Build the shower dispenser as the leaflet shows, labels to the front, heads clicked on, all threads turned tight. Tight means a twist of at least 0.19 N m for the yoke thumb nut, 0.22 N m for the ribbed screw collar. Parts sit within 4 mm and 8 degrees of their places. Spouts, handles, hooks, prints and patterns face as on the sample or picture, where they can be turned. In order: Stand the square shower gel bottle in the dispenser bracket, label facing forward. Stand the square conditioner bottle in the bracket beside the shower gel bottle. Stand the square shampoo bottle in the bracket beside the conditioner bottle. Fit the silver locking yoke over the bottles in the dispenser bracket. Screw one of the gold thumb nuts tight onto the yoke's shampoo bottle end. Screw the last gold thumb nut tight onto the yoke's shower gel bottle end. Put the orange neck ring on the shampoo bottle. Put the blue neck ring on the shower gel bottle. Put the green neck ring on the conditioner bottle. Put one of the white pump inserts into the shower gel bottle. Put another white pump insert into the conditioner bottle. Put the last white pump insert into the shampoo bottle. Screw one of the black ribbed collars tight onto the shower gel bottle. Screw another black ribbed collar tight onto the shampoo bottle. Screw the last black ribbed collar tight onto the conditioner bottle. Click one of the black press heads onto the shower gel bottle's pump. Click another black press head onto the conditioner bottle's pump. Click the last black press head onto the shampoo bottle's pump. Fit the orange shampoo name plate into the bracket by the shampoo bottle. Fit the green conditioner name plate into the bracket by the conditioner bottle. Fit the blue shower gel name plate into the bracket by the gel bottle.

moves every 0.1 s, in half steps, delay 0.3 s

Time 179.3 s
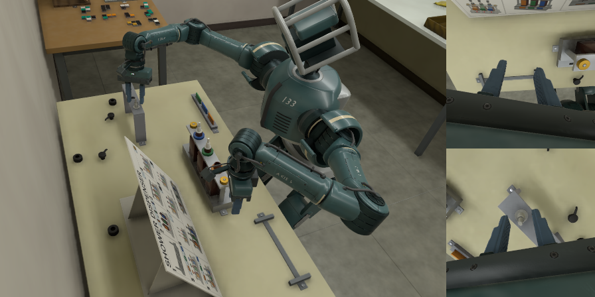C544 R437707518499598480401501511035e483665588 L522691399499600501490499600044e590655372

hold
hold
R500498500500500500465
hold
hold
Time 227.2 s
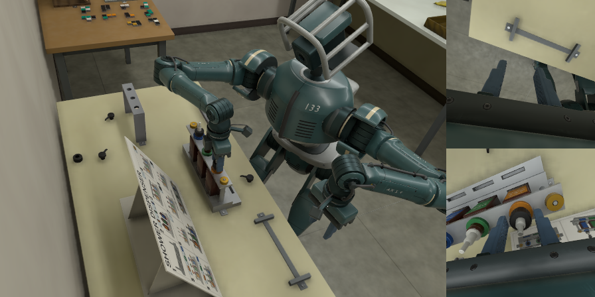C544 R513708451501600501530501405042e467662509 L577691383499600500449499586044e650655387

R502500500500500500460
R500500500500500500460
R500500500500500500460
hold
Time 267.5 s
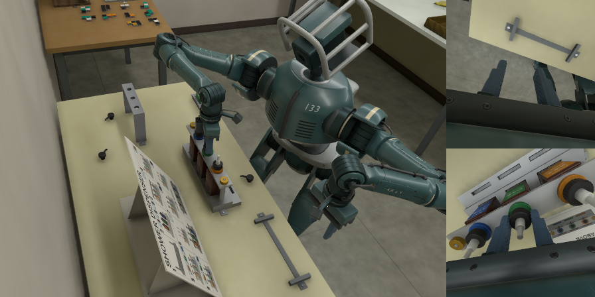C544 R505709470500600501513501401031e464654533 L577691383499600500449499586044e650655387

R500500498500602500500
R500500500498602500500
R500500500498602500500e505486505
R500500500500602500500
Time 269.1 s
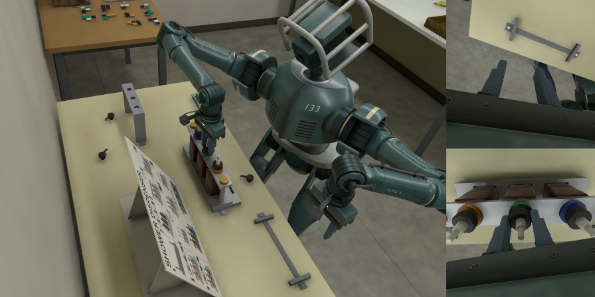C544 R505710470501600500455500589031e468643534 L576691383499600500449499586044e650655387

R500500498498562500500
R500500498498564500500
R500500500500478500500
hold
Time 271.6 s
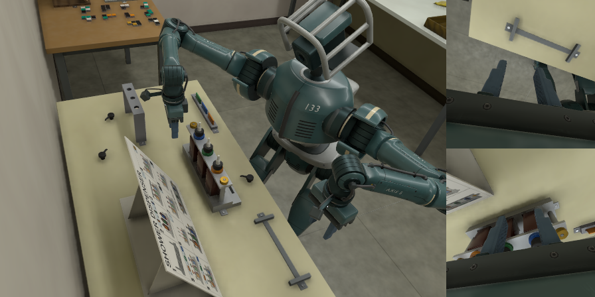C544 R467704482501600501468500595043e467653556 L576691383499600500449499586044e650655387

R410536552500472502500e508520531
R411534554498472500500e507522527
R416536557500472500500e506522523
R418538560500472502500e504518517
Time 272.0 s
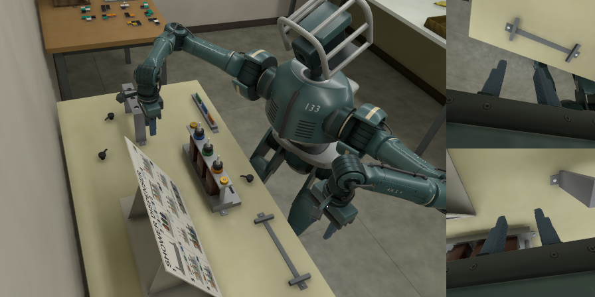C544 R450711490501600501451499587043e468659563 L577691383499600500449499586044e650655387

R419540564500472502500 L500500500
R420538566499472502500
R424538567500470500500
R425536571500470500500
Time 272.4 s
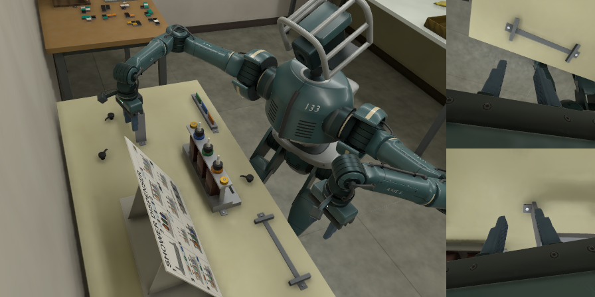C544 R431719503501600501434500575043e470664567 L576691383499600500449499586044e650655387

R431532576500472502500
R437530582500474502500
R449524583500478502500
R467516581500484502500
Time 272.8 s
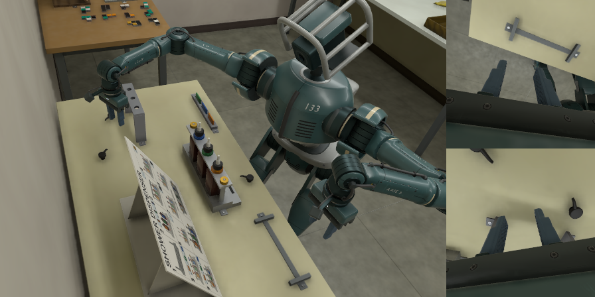C544 R415727518501600501420501560043e470667568 L576691383499600500449499586044e650655387

R483508570500490500500
R496504555
R500500533
R502498514
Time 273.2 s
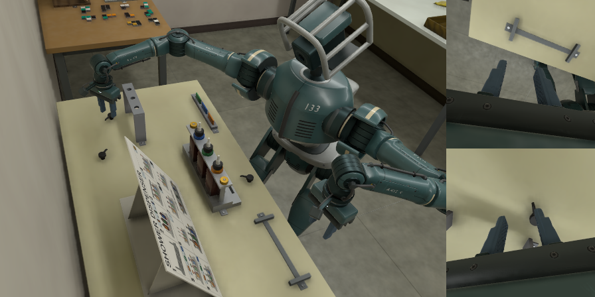C544 R405731535500600501412500548043e471669572 L576691383499600500449499586044e650655387

hold
hold
R500516500
R500534498499502502500
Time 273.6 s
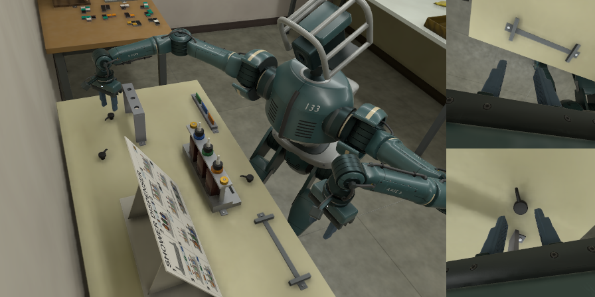C544 R405731542501600501412500547043e472670574 L576691383499600500449499586044e650654387

R500546500
R500548500500502500500
R500540500
R500528500
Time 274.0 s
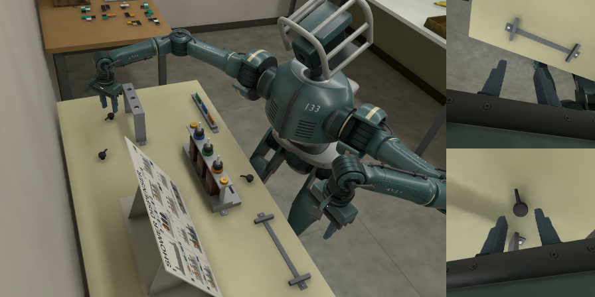C544 R405738542500600500412500548043e472671574 L576691383499600500449499586044e650654387

R500514500
hold
hold
hold
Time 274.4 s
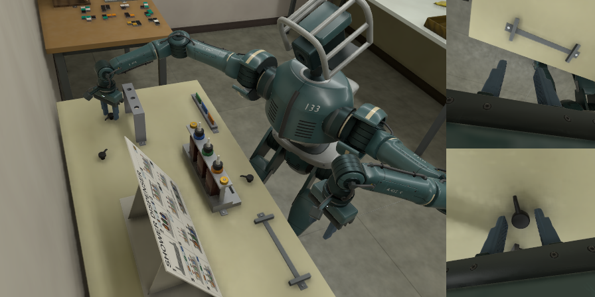C544 R405744542500600500412500548043e472672573 L576691383499600500449499586044e650654387

R500500500500500500460
R500500500500500500460
R500500500500500500460
R500500500500500500466
Re499494496
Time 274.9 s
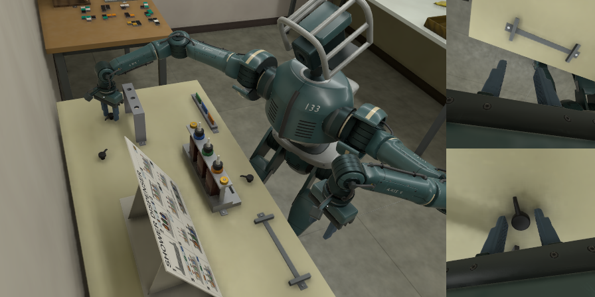C544 R405744542500600500412500548029e472672573 L576691383499600500449499586044e650654387

hold
hold
hold
hold
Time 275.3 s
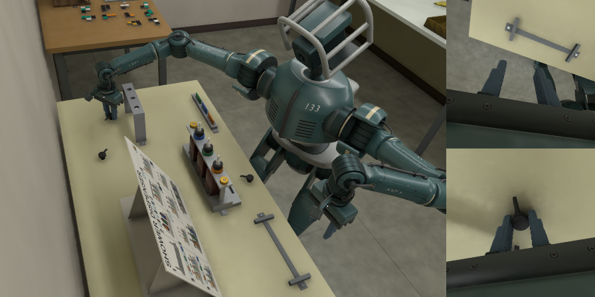C544 R405744542500600500412500548025e471671572 L576691383499600500449499586044e650654387

R500480494500498500500
R499460482500496500500
R502444458500486500500
R504438437500472500500
R512434425500454500500
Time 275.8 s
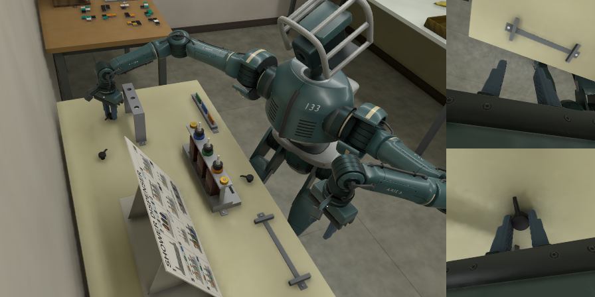C544 R405741541500600500412500547024e471670572 L576691383499600500449499586044e650654387

R520434418500438500500
R533434419500430500500e493476479
R545436424500430500500e496472485
R554440430500430498500
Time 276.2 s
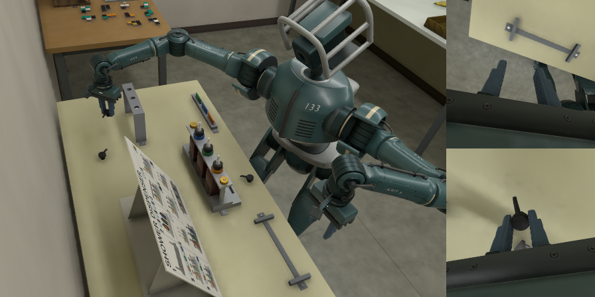C544 R407728527500600500403500523024e469667568 L576691383499600500449499586044e650654387

R563442432500428498500
R573448440500430500500
R580452448500430500500
R586458455500430498500
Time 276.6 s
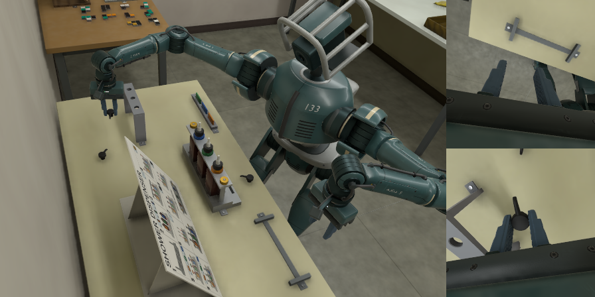C544 R417714511500600500405500470024e469662565 L576691383499600500449499586044e650655387

R591462460500430498500
R597466467500430498500
R602470472500430498500e503490503
R603474475500430498500e505484503
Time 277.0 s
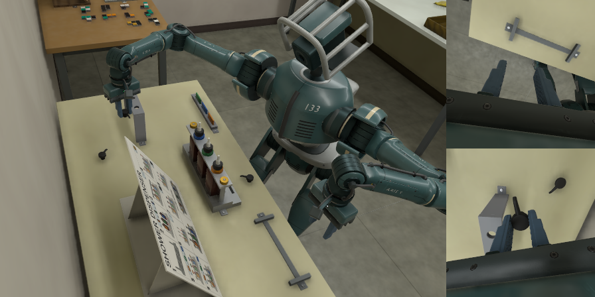C544 R435704500500600500433500426024e470660566 L576691383499600500449499586044e650655387

R604476479500430498500
R607478483500430498500
R605478483501432498500
R605480483501438498500
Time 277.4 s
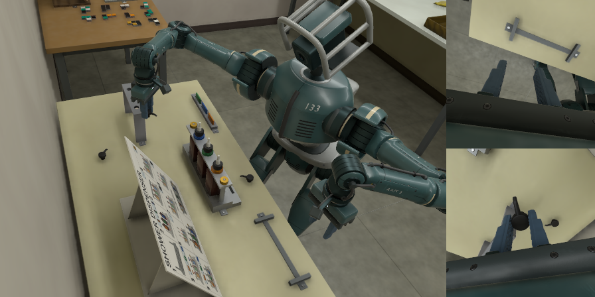C544 R457698494500600500480500402024e470658567 L577691383499600500449499586044e650655387

R603484484500448498500
R597490485500464498500
R585494486500482498500e499468471
R559506489500494498500
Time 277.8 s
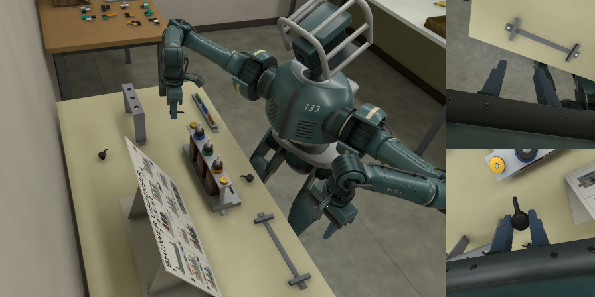C544 R482693491500600501532501405024e470654563 L576691383499600500449499586044e650655387

R535514493
R515512496
hold
hold
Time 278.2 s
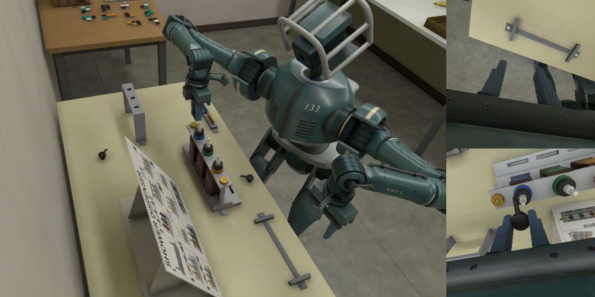C544 R495693489500600501541501409024e469649558 L577691383499600500449499586044e650654387

hold
R500504500
R500508500
R500508500
R500508498
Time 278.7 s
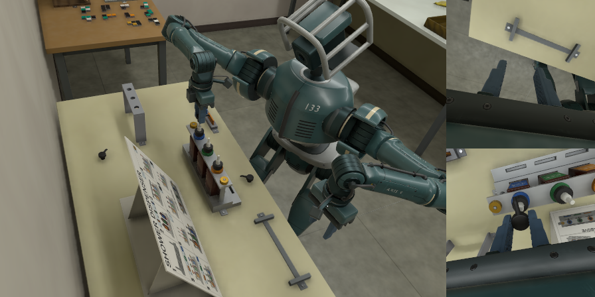C544 R496694489501600501540500409024e469649558 L576691383499600500449499586044e650654387

R500508500500498500500
R500506500
R500510502
R500514502502500500500
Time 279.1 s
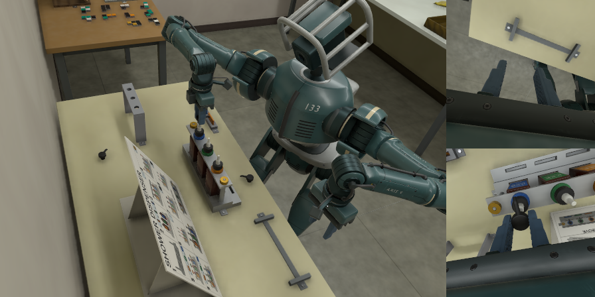C544 R496696489501600501541500409024e469650558 L577691383499600500449499586044e650654387

R500518502
R499524502
R499528502501500498500
R499530502
hold
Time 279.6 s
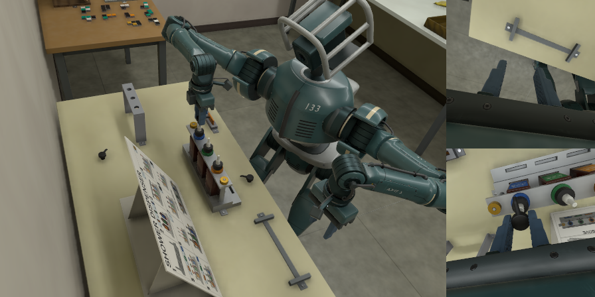C544 R496696489500600501541501409024e469650558 L577691383499600500449499586044e650654387

R499518502502500500500
R500512500
R500508500
R500506500500500500500
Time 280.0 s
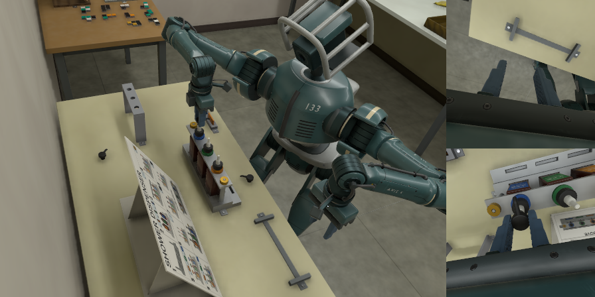C544 R496698489501600501541500409024e469651558 L577691383499600500449499586044e650655387

R500504500
hold
hold
R500500500
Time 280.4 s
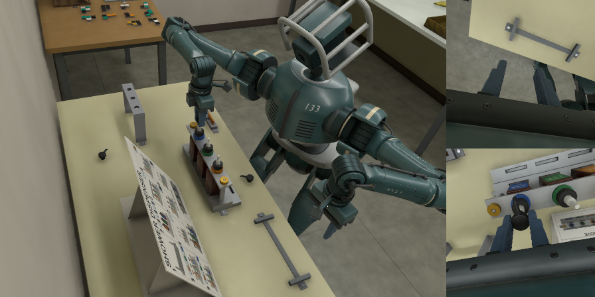C544 R496698489501600501541500409024e469651558 L576691383499600500449499586044e650655387

hold
hold
hold
R500500500500500500519
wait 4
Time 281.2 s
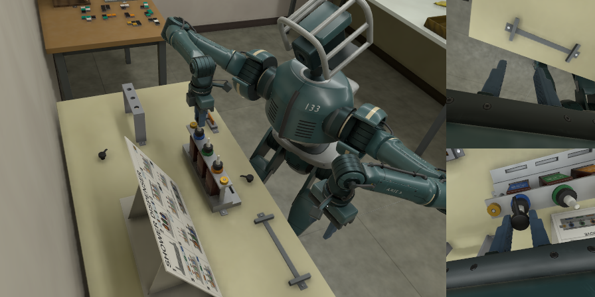C544 R496698489501600501541501409040e469651558 L576691383499600500449499586044e650654387

hold
R500494500
R500476500
R491460498500504500500
R473452499500512500500
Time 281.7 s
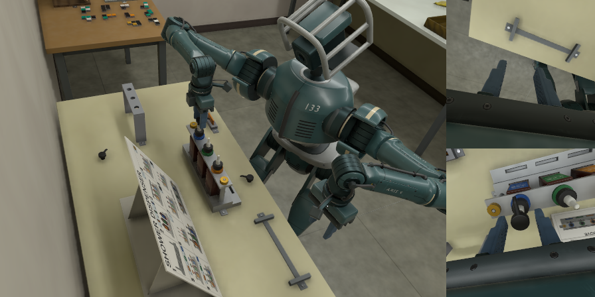C544 R496697489501600501541500409043e469651558 L576691383499600500449499586044e650654387

R452462498500524500500
R434488499500542500500
R423514497500556502500
R423528497500566502500e501512512
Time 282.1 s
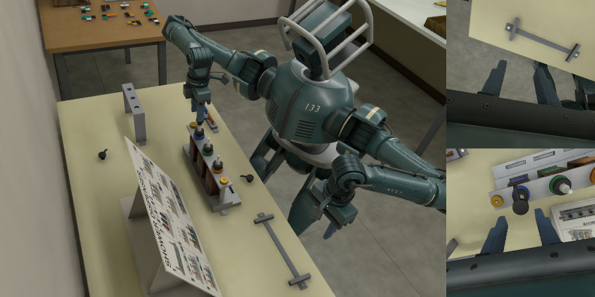C544 R489688488501600501528500404043e469649559 L577691383499600500449499586044e650654387

R425536497500570500500
R427538496500570500500
R425542499500570502500
R427542498500568502500
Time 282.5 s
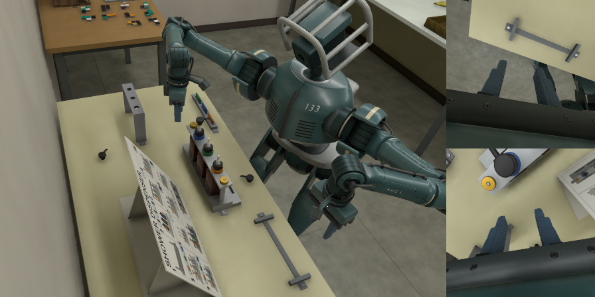C544 R475693488501600501486501401043e469652561 L577691383499600500449499586044e650655387

R429542498500568502500
R431542497500568502500e496504493
R429542498500570502500
R429540496499570502500
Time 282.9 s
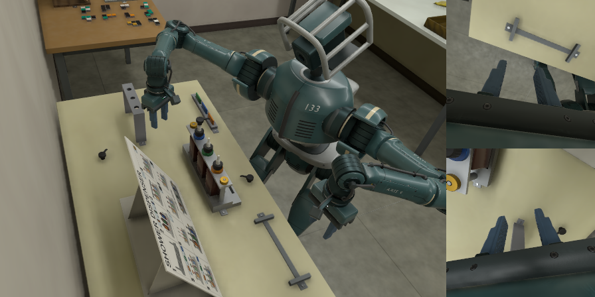C544 R457704487501600501433502425043e468656561 L576691383499600500449499586044e650655387

R429542498498570500500
R429542498500568500500
R429542496500570502500
R429542496500570502500e492500467
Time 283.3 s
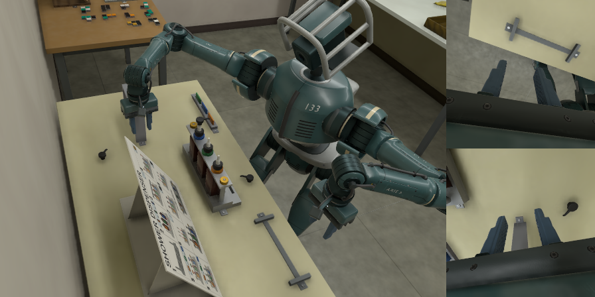C544 R442713486501600500405501469043e467657558 L576691383499600500449499586044e650654387

R429542498500568500500
R429542498500566502500
R431542497499560502500
R433540497499548502500
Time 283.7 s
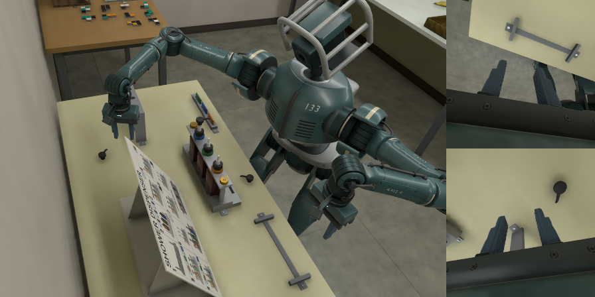C544 R428721486501600501401501514043e465658550 L577691383499600500449499586044e650655387

R441534497500532500500
R456526497500516500500
R470518497499506502500
R485508500
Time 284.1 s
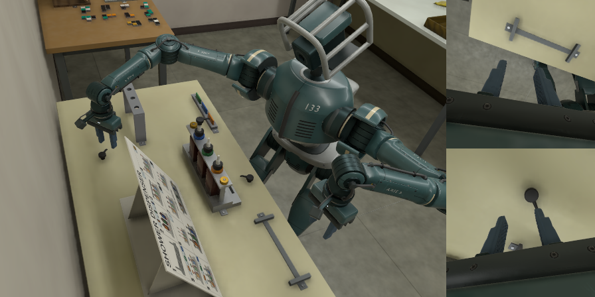C544 R414730485501600501413500549043e463662540 L576691383499600500449499586044e650655387

R496502501500500500500
R500498500
hold
hold
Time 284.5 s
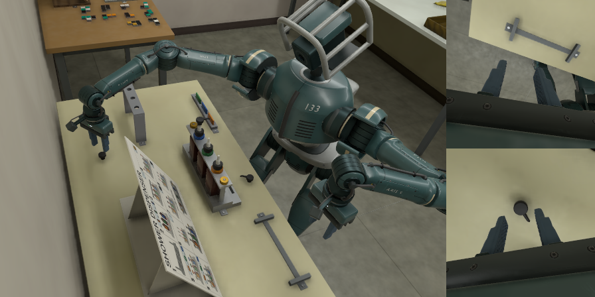C544 R410732485501600500414500551043e462664537 L576691383499600500449499586044e650655387

R500516500500476500500
R500532500500454500500
R500544500500460500500
R500544498500474502500
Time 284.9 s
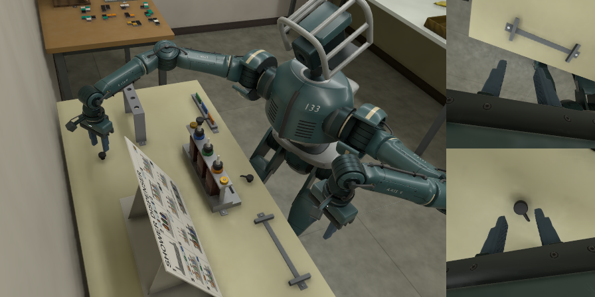C544 R410733485501600500411500545043e462664537 L577691383499600500449499586044e650655387

R500540498
R500532500500496500500
R500518500
hold
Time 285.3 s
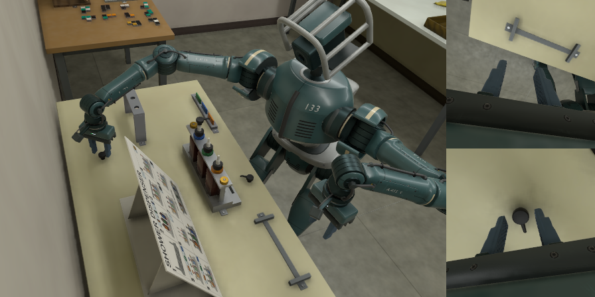C544 R410743485500600501403500525043e462668535 L576691383499600500449499586044e650655387

hold
hold
R500500502500500500460
R500500502500500500460
R500500500500500500461
